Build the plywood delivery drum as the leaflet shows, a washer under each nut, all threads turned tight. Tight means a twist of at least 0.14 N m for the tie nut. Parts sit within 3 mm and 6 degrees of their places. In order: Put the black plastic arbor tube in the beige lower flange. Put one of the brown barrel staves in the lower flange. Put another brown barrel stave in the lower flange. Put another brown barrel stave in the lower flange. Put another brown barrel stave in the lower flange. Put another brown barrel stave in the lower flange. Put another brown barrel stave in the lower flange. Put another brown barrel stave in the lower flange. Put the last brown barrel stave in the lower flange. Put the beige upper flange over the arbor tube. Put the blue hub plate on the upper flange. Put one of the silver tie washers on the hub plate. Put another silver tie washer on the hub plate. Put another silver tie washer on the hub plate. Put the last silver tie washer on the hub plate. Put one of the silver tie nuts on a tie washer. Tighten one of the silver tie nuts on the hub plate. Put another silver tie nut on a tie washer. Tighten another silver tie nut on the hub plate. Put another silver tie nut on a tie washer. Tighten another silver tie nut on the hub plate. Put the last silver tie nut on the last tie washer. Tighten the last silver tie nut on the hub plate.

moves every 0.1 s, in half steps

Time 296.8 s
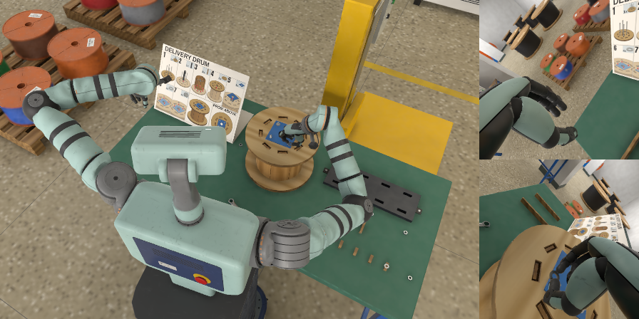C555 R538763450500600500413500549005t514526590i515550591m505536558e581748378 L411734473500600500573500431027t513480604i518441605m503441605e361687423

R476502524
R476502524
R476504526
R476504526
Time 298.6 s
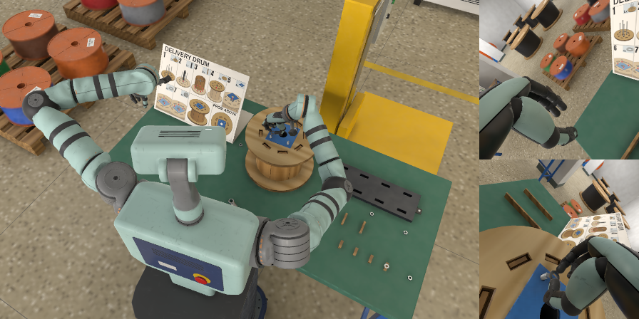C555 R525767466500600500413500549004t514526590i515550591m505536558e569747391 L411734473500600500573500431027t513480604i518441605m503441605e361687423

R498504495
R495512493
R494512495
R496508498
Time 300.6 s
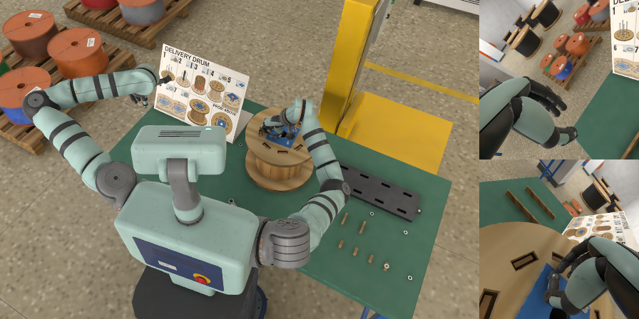C555 R523772466500600500413500549004t515526591i515550591m505536558e568749391 L411734473500600500573500431027t513480604i518441605m503441605e361687423

R499506497
R502504496
R502500496
hold
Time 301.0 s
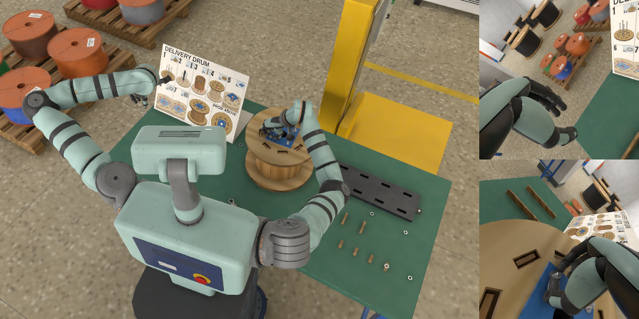C555 R523774466500600500413500549004t515526591i515550591m505536558e567750390 L411734473500600500573500431027t513480604i518441605m503441605e361687423

hold
Ri500499500
Rt500501500i500499500
Rt500499500i500501500
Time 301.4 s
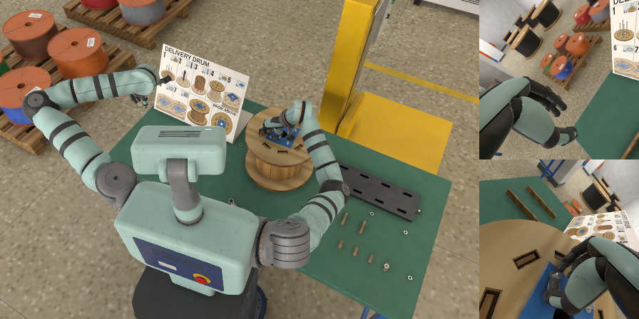C555 R523774466500600500413500549004t515527591i515550592m505536558e567750390 L411734473500600500573500431027t513480604i518441605m503441605e361687423

Rt500498500i500502500
Rt500497500i500503500
Ri499505500m500500502
Rm500500503
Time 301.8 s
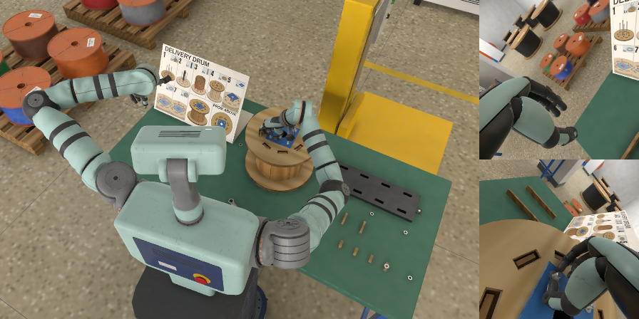C555 R523774466500600500413500549007t515525591i515552591m505536558e567750390 L411734473500600500573500431027t513480604i518441605m503441605e361687423

Rm500500504
hold
hold
Rt499499500
hold
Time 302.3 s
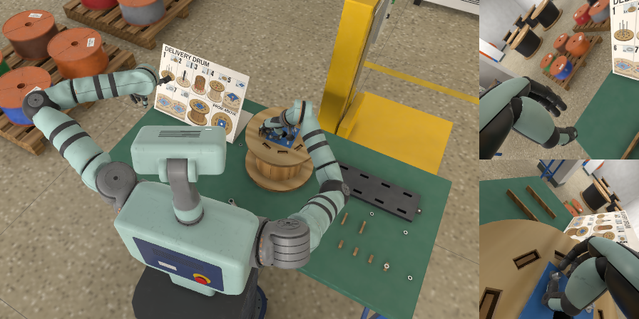C555 R523774466500600500413500549010t515523591i514556591m505536562e567750390 L411734473500600500573500431027t513480604i518441605m503441605e361687423

R503486495
R507468490
R516460481e513490497
R526466471
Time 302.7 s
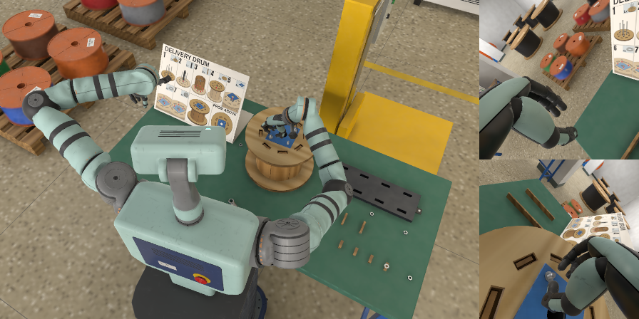C555 R526768463500600500413500549011t514523591i514556591m505536562e569748390 L411735473500600500573500431027t513480604i518441605m503441605e361687423

R540474457
R555478441
R569482427
R580484415497500501500
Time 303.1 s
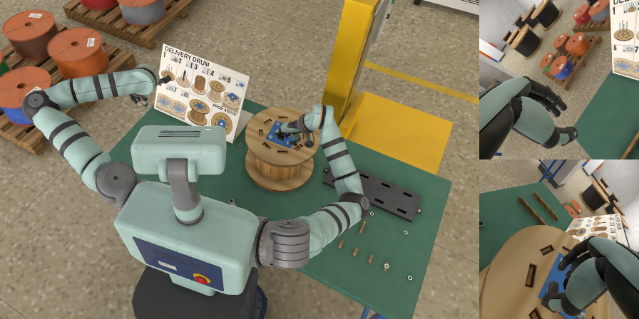C555 R539764450500600501413500549011t514523591i514556591m505536562e580749379 L411734473501600500573500431027t513480604i518441605m503441605e361687423

R584492411
R585506409
R584520411e538508400
R581532413e527510399
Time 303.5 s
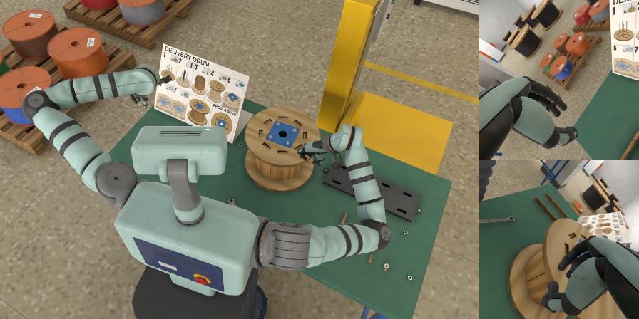C555 R555765432500600500413500549011t514523591i514556591m505536562e590750358 L411734473500600500573500431027t513480604i518441605m503441605e361687423

R578540414e521506398
R578544414
R580546415
R579546417
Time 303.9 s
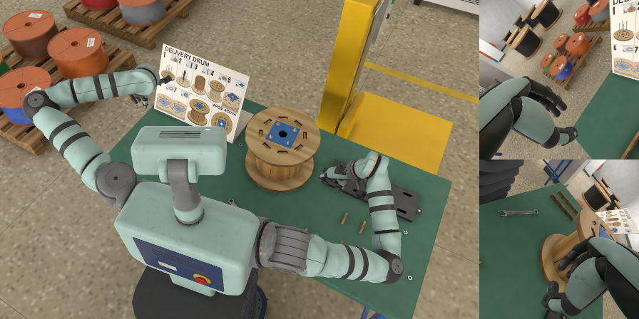C555 R574776411499600500413499549011t514523591i514556591m505536562e594750335 L411734473500600500573500431027t513480604i518441605m503441605e361687423

R579546417
R578546414
R577546416e493488431
R577546416e490490441
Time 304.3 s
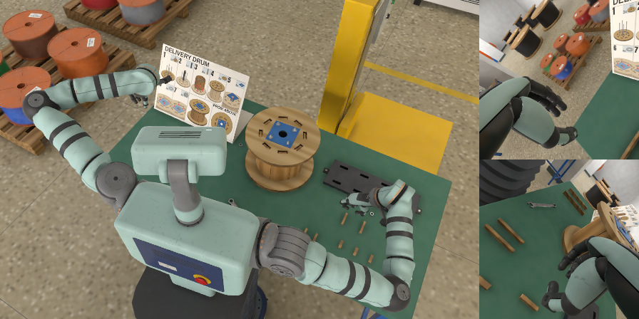C555 R589786395499600500413499549011t514523591i514556591m505536562e593747317 L411734473500600500573500431027t513480604i518441605m503441605e361687423

R578546414
R580546415
R579546417
R577546416
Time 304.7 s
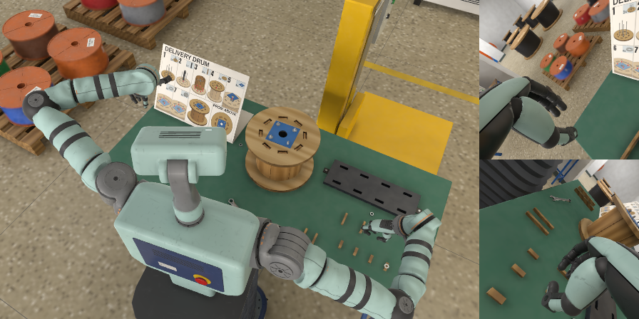C555 R607796377499600500413499549011t514523591i514556591m505536562e591744307 L411734473500600500573500431027t513480604i518441605m503441605e361687423

R571542422
R560538432
R545534447
R530528464
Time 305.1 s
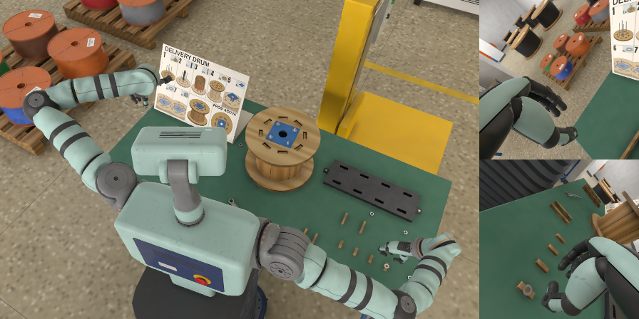C555 R621806361499600500413499549011t514523591i514556591m505536562e592742306 L411734473500600500573500431027t513480604i518441605m503441605e361687423

R517528480
R509532487
R504526493
hold
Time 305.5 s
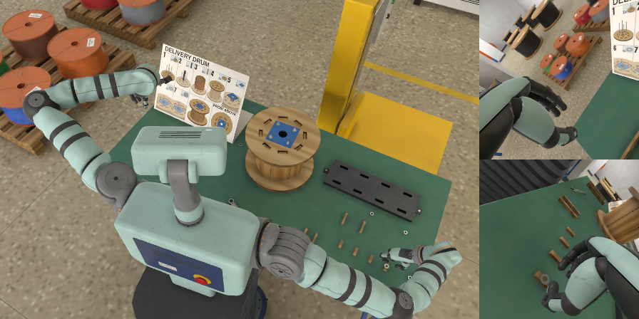C555 R623813359499600500413500549011t514523591i514556591m505536562e592745309 L411734473500600500573500431027t513480604i518441605m503441605e361687423

R499500497
hold
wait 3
R497496501
Re496508498
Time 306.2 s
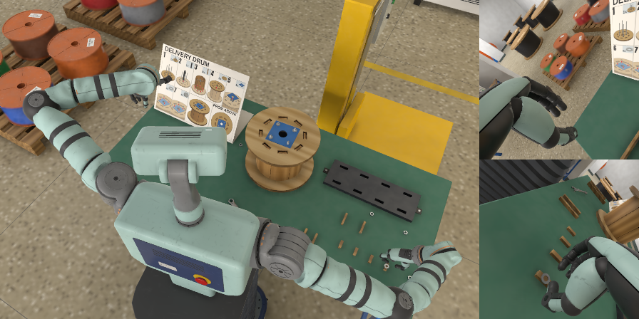C555 R623813359500600499413500549011t514523591i514556591m505536562e592745309 L411734473500600500573500431027t513480604i518441605m503441605e361687423

hold
R496496498
hold
R497498501
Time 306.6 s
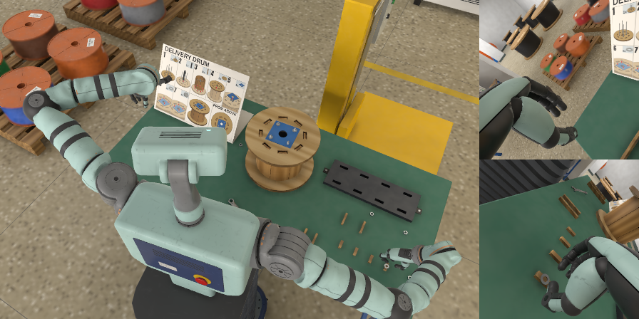C555 R623813359500600499413500549011t514523591i514556591m505536562e591746308 L411734473500600500573500431027t513480604i518441605m503441605e361687423

R494512504502500501500
R491524504503500504500
R492524503
R495518502
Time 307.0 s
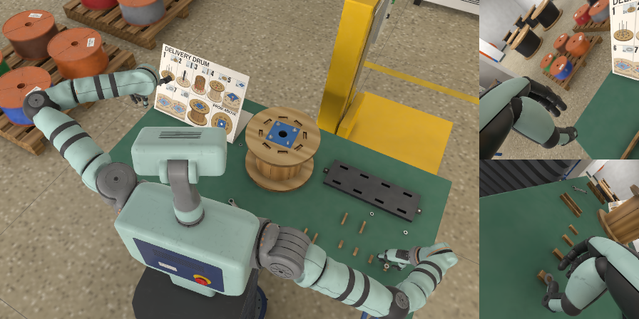C555 R621817360498600500413498549011t514523591i514556591m505536562e591749311 L411734473500600500573500431027t513480604i518441605m503441605e361687423

R497514501
R496510498
R497504496
hold
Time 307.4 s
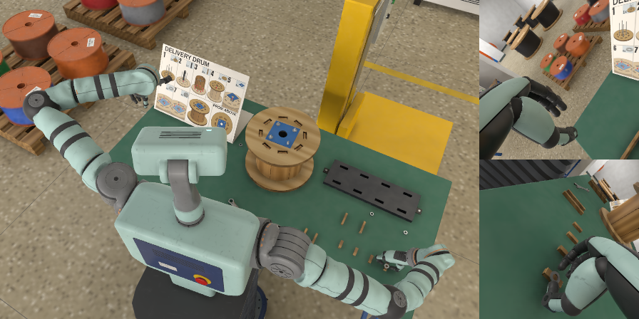C555 R621820360498600500413498549011t514523591i514556591m505536562e590750312 L411734473500600500573500431027t513480604i518441605m503441605e361687423

hold
Rt500503500i500497500
Rt501505500i501495500
hold
Ri500495500
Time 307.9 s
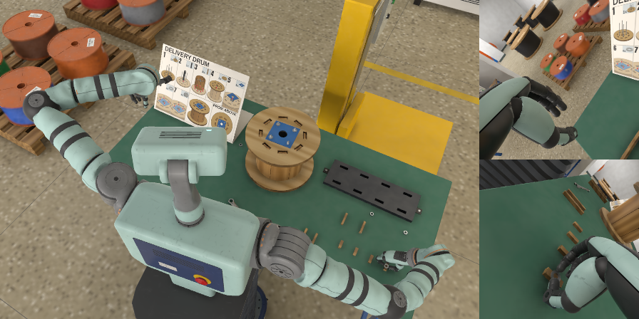C555 R621820360498600500413498549005t515527591i515552592m505536562e590750312 L411734473500600500573500431027t513480604i518441605m503441605e361687423

Ri500495500
Rt500498499i500499499
R498498499t500500498i501499498m500500498
Rt500503498i501497498
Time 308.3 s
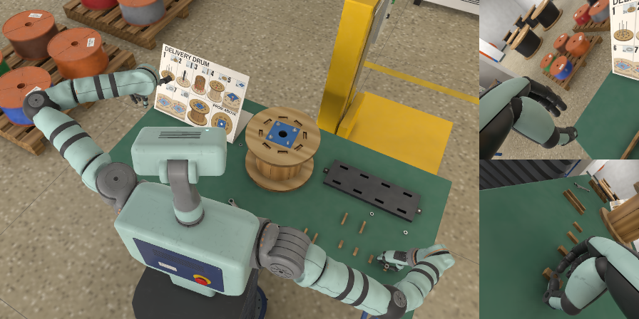C555 R621820360498600500413498549005t515526590i515550591m505536561e590750312 L411734473500600500573500431027t513480604i518441605m503441605e361687423

Rt500502499m500500497
Ri500497500
Rm500500498
R498494499
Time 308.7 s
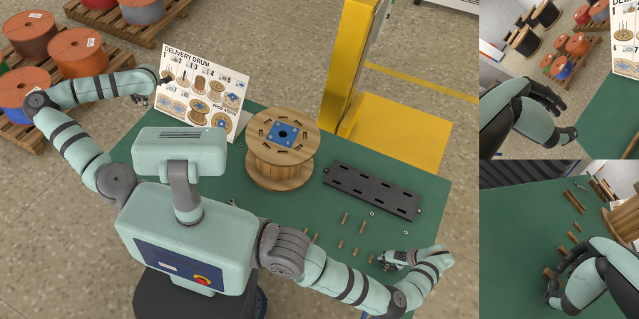C555 R621820361498600500413498549005t515526590i515550592m506536558e590750312 L411734473500600500573500431027t513480604i518441605m503441605e361687423

R498490499
R499488497
R499484497
R498480499
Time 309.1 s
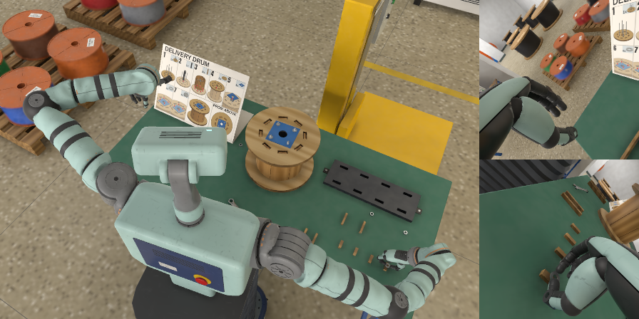C555 R621818360498600500413498549005t515526590i515549592m506536558e590749311 L411734473500600500573500431027t513480604i518441605m503441605e361687423

R498478499
R498476499
R498476499
R498482499
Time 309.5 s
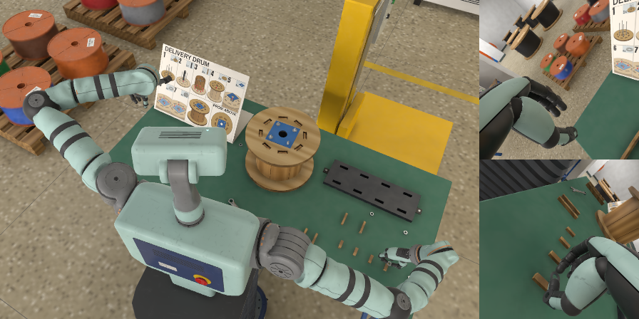C555 R621814361498600500413498549005t515526590i515549592m506536558e591747309 L411734473500600500573500431027t513480604i518441605m503441605e361687423

hold
hold
hold
R488488510
R477480522
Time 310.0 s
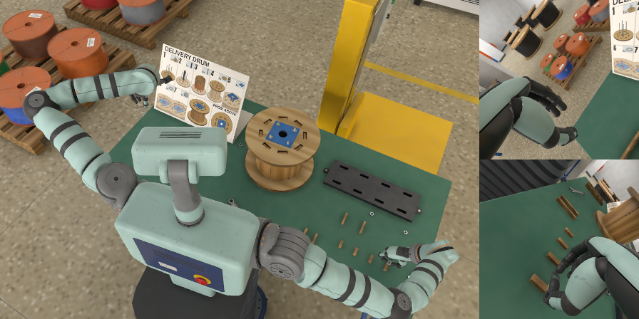C555 R620813362498600500413498549005t515526590i515549592m506536558e591746309 L411734473500600500573500431027t513480604i518441605m503441605e361687423

R473476527
R473476527
R475476527
R475474527
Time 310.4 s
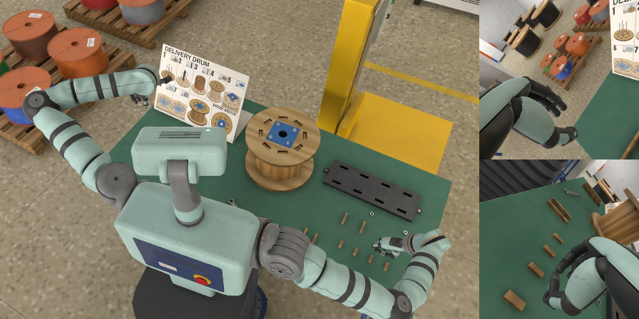C555 R615808368498600500413499549005t515526590i515549592m506536558e591746308 L411734473500600500573500431027t513480604i518441605m503441605e361687423

R475476527
R475476527e496508503
R473476527
R473476527
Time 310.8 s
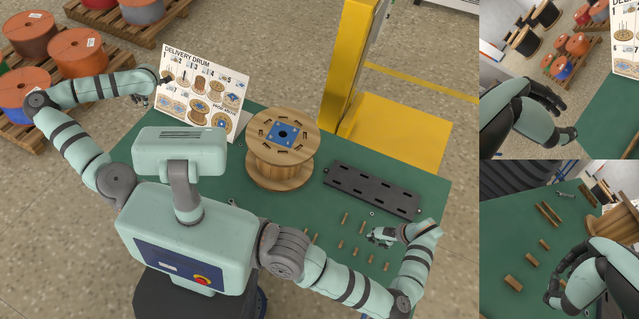C555 R609803375498600500413498549005t515526590i515549592m506536558e591747308 L411734473500600500573500431027t513480604i518441605m503441605e361687423

R475476527
R475476527
R475476527
R475476527
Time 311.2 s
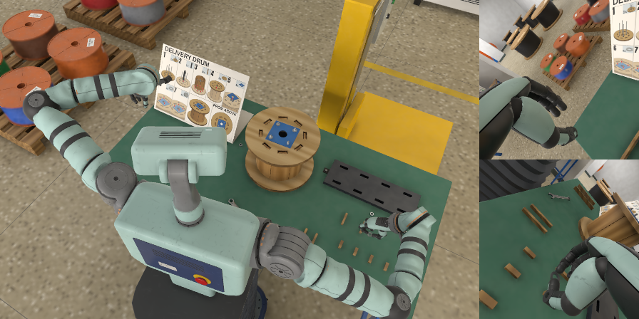C555 R604799381498600500413499549005t515526590i515549592m506536558e591747310 L411734473500600500573500431027t513480604i518441605m503441605e361687423

R475476527
R473476527
R473476527
R475476527
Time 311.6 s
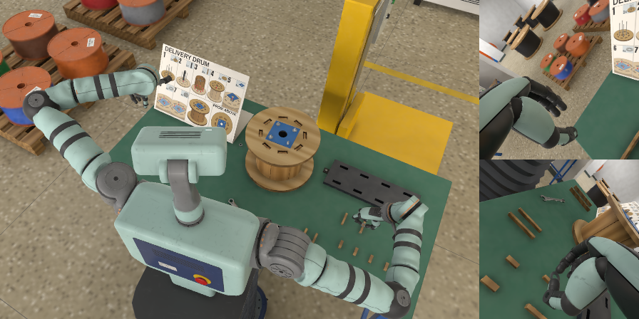C555 R599794388498600500413499549005t515526590i515549592m506536558e592747313 L411734473500600500573500431027t513480604i518441605m503441605e361687423

R475476527500500500500
R475476527
R475476527
R475476527
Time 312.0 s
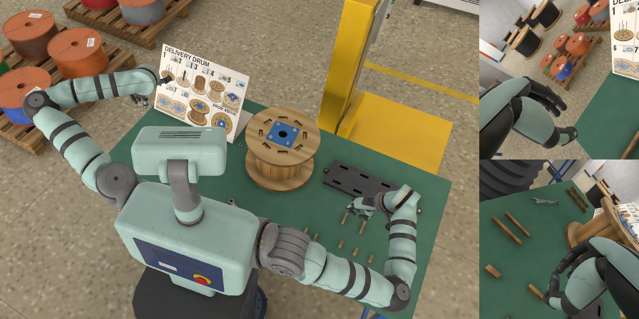C555 R593789394499600500413499549005t515526590i515549592m506536558e593747317 L411734473500600500573500431027t513480604i518441605m503441605e361687423

R475476527
R473476527
R476476526501500498500e501510525
R475476527
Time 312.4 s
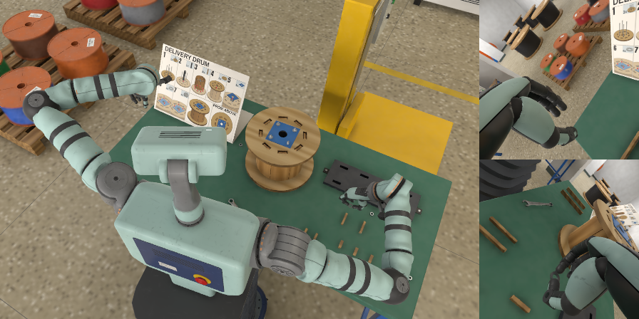C555 R588785400499600500413499549005t515526590i515549592m506536558e594748322 L411734473500600500573500431027t513480604i518441605m503441605e361687423

R475476527
R475476527
R473476527
R476476526
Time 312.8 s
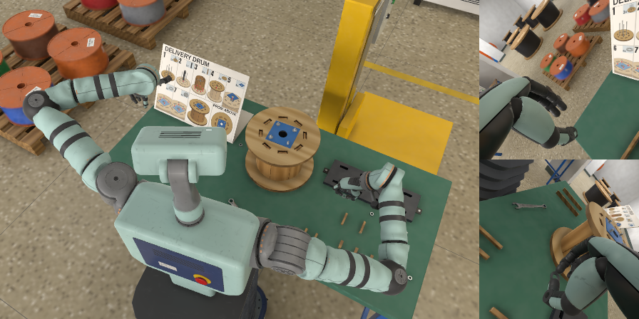C555 R583780407499600500413500549005t515526590i515549592m506536558e594749328 L411734473500600500573500431027t513480604i518441605m503441605e361687423

R476476526
R475476527
R475476527
R475476527
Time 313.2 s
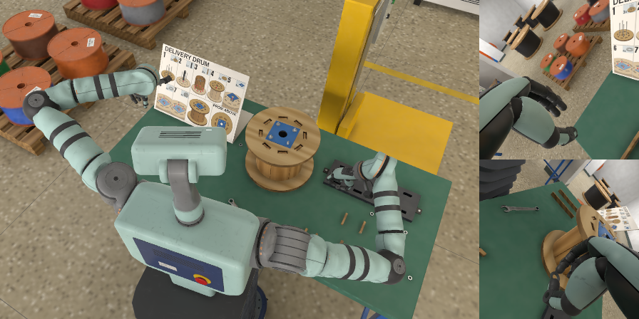C555 R577775414499600500413500549005t515526590i515549592m506536558e595749335 L411734473500600500573500431027t513480604i518441605m503441605e361687423

R475476527
R475476527
R474476525500500500500
R476476526
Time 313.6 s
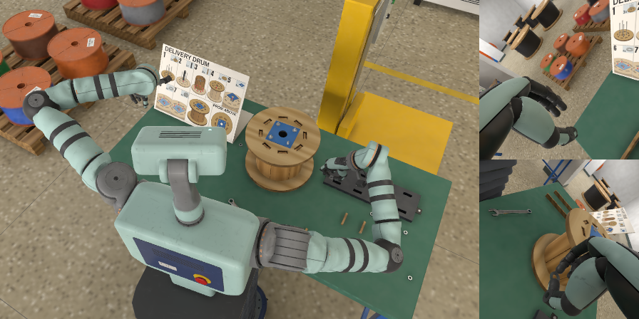C555 R572770420500600500413500549005t515526590i515549592m506536558e595748343 L411734473500600500573500431027t513480604i518441605m503441605e361687423

R475478527
R475478527
R473480527
R474482529
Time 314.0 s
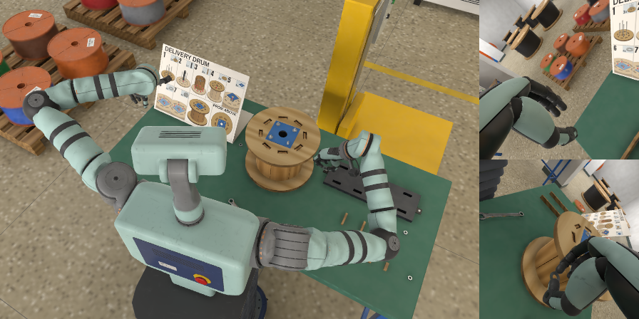C555 R566766427500600499413500549005t515526590i515549592m506536558e594747351 L411734473500600500573500431027t513480604i518441605m503441605e361687423

R474484529
R471486530
R471488530
R471490530
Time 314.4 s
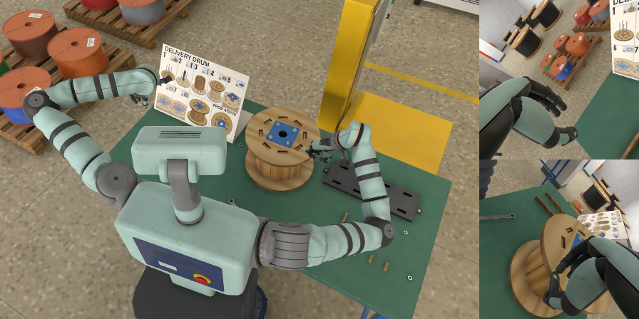C555 R560764434500600499413500549005t515526590i515549592m506536558e592746359 L411734473500600500573500431027t513480604i518441605m503441605e361687423

R474492529
R473496531e481506537
R473498531e478506538
R471500530501500498500e480504535
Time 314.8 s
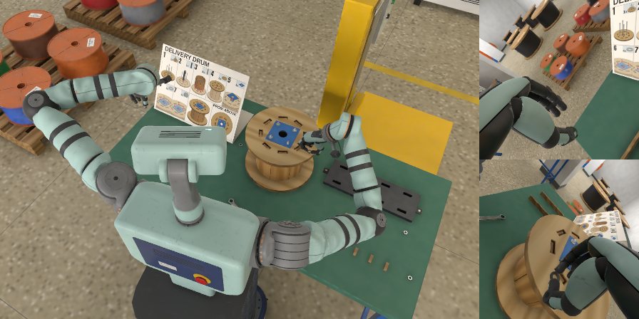C555 R555763441499600499413500549005t515526590i515549592m506536558e588747367 L411734473500600500573500431027t513480604i518441605m503441605e361687423

R472502528
R472504528
R471506530
R473506531
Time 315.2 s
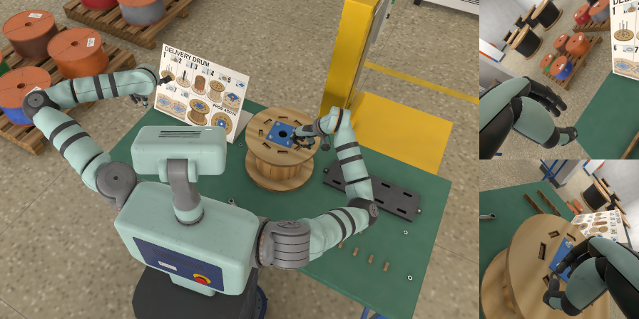C555 R548765449500600499413501549005t515526590i515549592m506536558e584747375 L411734473500600500573500431027t513480604i518441605m503441605e361687423

R474506529
R474504529
R475504527
R476504524
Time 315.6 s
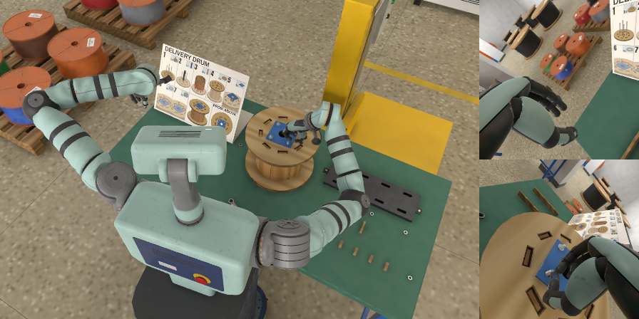C555 R542766456500600499413501549005t515526590i515549592m506536558e579747381 L411734473500600500573500431027t513480604i518441605m503441605e361687423

R486502513
hold
R500496496
hold
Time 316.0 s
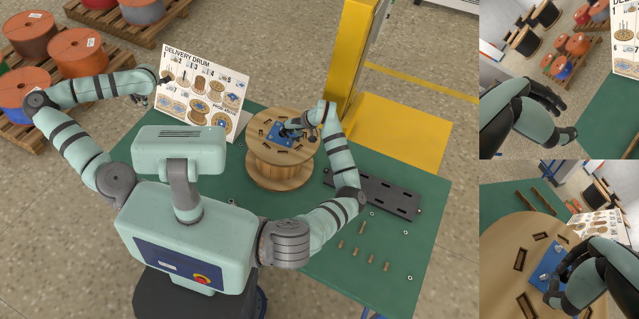C555 R540767458500600499413501549005t515526590i515549592m506536558e577747383 L411734473500600500573500431027t513480604i518441605m503441605e361687423

R500498496
R498502495
R496508494
R495510493
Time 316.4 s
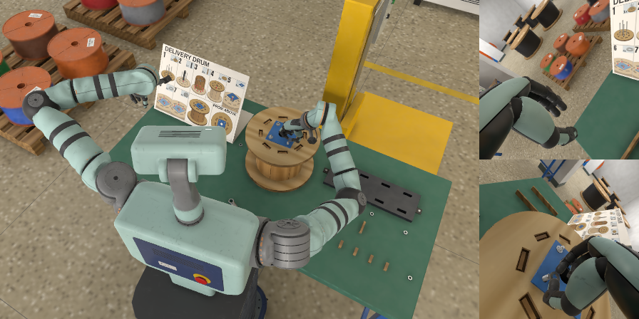C555 R540768458500600500413500549005t515526590i515549592m506536558e577748382 L411734473500600500573500431027t513480604i518441605m503441605e361687423

R495508493
R497504496
R498502499
hold
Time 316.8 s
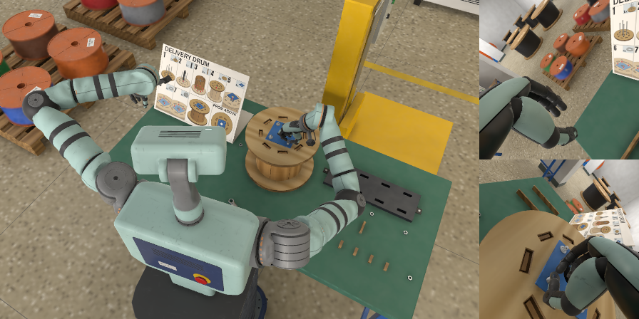C555 R539770457500600499413500549005t515526590i515549592m506536558e577749382 L411734473500600500573500431027t513480604i518441605m503441605e361687423

hold
hold
hold
hold
R502498496
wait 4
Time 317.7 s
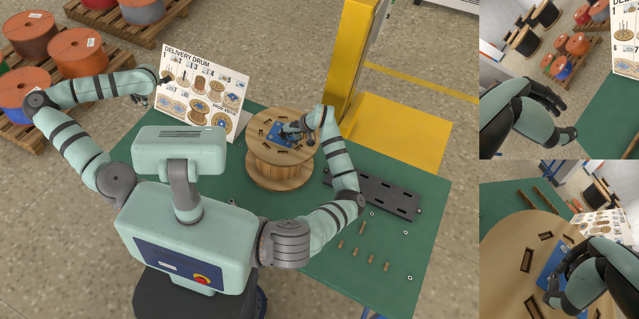C555 R539770457500600500413500549005t515526590i515549592m506536558e577749382 L411734473500600500573500431027t513480604i518441605m503441605e361687423

R498498499
R497498501
hold
R500500500
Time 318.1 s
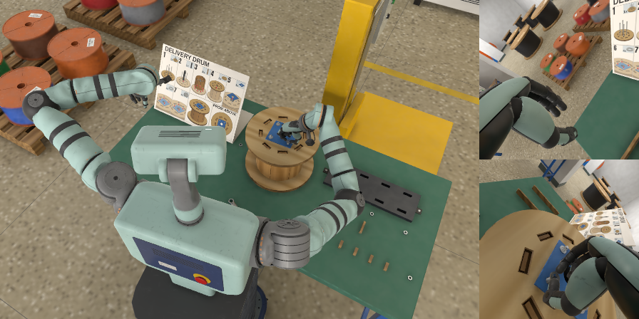C555 R538770458500600500413500549005t515526590i515549592m506536558e577749382 L411734473500600500573500431027t513480604i518441605m503441605e361687423

hold
R501500498
hold
R499500497
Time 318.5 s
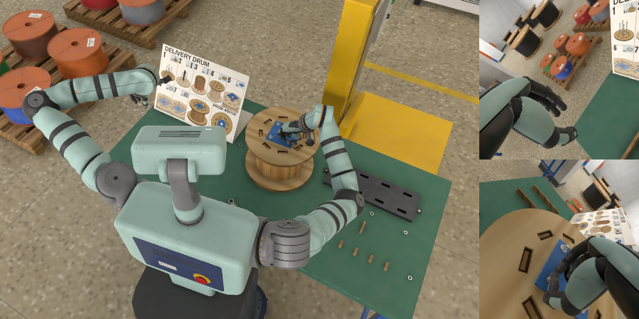C555 R538771458500600500413500549005t515526590i515549592m506536558e577749382 L411734473500600500573500431027t513480604i518441605m503441605e361687423

R499500497
R501502498
R502504496
R500504496
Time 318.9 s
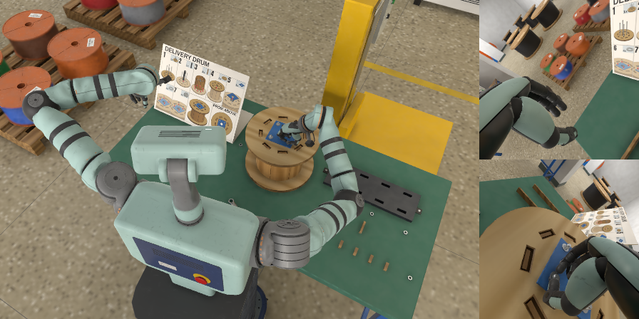C555 R538772458500600499413500549005t515526590i515549592m506536558e576750382 L411734473500600500573500431027t513480604i518441605m503441605e361687423

R499504497
R501504498
R501504498
hold
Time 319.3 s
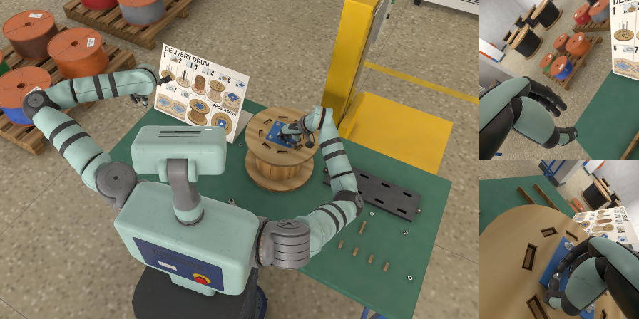C555 R538774458500600499413500549005t515526590i515549592m506536558e576751382 L411734473500600500573500431027t513480604i518441605m503441605e361687423

hold
hold
Rt500501500i500499499
Rt500500499i500499500
Rt500499500i500501500
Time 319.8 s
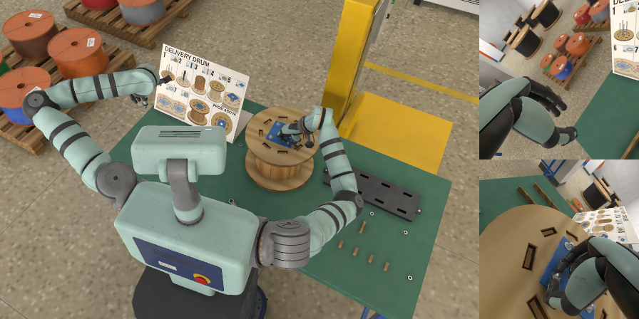C555 R538774458500600500413500549005t515526590i515549592m506536558e576751382 L411734473500600500573500431027t513480604i518441605m503441605e361687423

Rt500498500i500502500
Rt500497500i500503500
Rt500497500i500504500
hold
